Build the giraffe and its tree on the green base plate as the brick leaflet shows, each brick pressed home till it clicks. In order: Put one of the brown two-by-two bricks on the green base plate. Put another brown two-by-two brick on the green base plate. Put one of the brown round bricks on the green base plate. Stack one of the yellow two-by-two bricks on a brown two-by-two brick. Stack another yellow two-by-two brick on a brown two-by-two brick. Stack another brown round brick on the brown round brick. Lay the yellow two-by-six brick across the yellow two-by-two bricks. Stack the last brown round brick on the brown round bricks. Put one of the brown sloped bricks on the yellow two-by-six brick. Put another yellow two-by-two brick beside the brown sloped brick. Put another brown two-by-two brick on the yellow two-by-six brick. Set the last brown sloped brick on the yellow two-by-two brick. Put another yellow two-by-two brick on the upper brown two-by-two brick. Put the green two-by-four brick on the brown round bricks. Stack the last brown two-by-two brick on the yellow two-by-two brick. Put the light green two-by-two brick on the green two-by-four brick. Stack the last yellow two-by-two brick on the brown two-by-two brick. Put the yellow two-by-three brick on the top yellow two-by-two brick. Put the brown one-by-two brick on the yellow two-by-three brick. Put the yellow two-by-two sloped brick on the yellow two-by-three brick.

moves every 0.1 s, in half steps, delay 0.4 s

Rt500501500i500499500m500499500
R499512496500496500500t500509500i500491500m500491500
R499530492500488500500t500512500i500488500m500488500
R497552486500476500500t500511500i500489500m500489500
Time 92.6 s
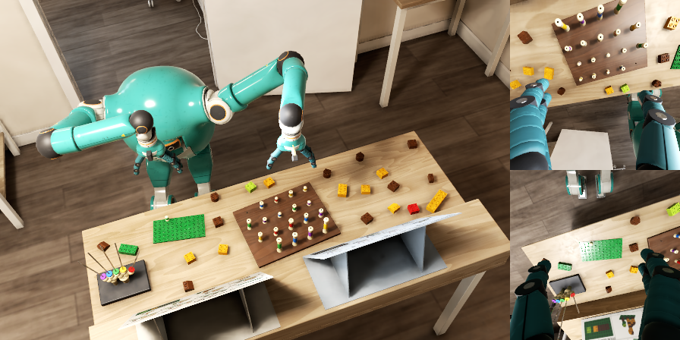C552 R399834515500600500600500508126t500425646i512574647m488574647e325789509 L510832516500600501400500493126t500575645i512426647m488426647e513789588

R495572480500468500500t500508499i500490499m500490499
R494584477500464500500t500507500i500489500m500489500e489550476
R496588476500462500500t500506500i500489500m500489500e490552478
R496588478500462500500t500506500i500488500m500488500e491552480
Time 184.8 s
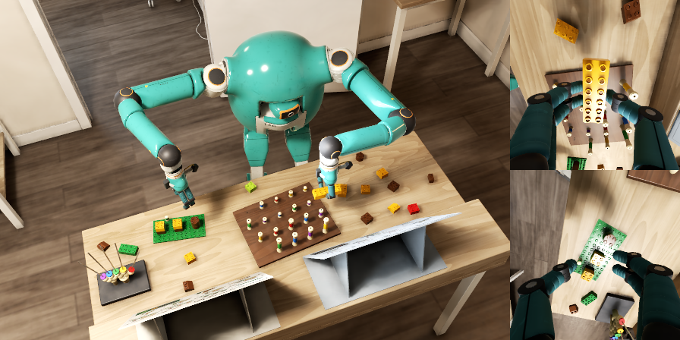C552 R415862504500600500563500422052t500465646i512534646m488534646e371802565 L540864509500600500523500403025t500521644i512478646m488478646e603820546

B498467514
B498465514
B498464514
B498463515
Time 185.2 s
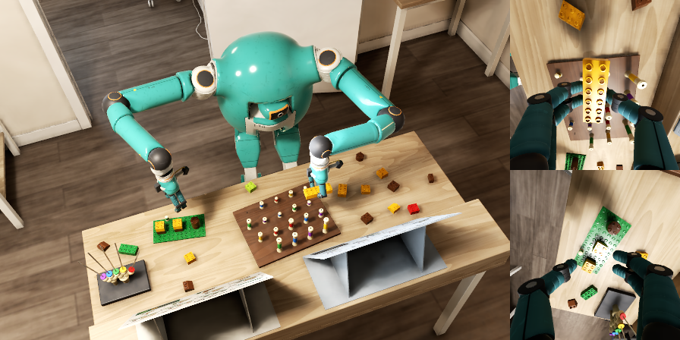C552 R408862501500600500566500425052t500465646i512534646m488534646e362802560 L533864510500600500526500404025t500521644i512478646m488478646e594820549

B497462516
B497461516
B498461516
B498460516
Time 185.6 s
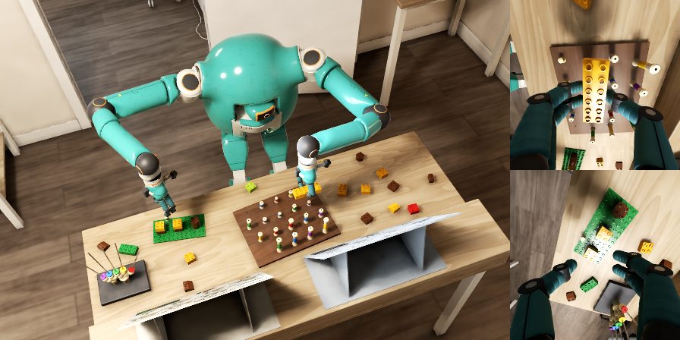C552 R399862497500600500568500427052t500465646i512534646m488534646e350802553 L524864511500600500530500405025t500521644i512478646m488478646e583820552

B498460516
B497460516
B497460517
B498460517
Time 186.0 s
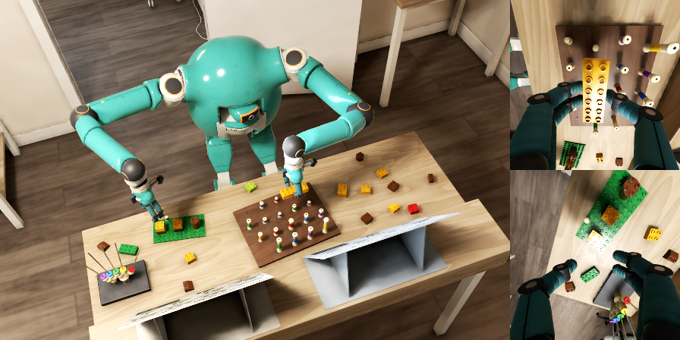C552 R389862491500600500572500430052t500465646i512534646m488534646e337802545 L513864511500600500534500406025t500521644i512478646m488478646e570820555

B498461516
B498462515
B498463515
B498464515
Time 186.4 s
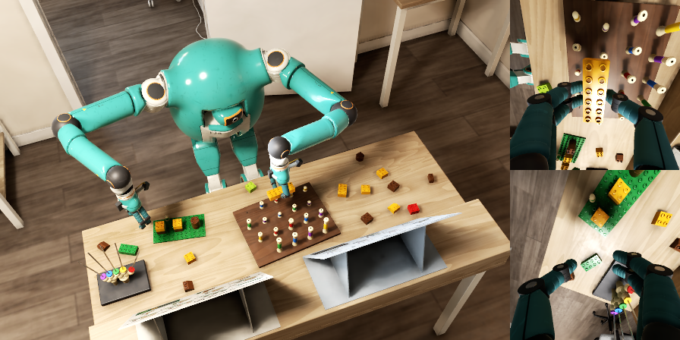C552 R377862484500600500575500434052t500465646i512534646m488534646e324802537 L500864511500600500540500408025t500521644i512478646m488478646e556820558

B497465514
B497466514
B498468513
B498470512
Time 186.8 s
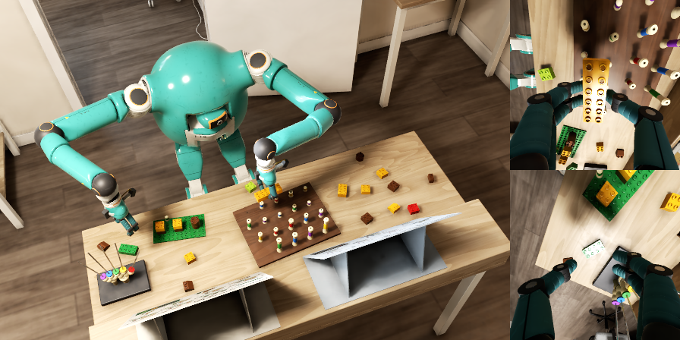C552 R368862477500600500578500438052t500465646i512534646m488534646e312802527 L489864510500600500544500410025t500521644i512478646m488478646e542820560

B498472511
B499475511
B499477510
B499479508
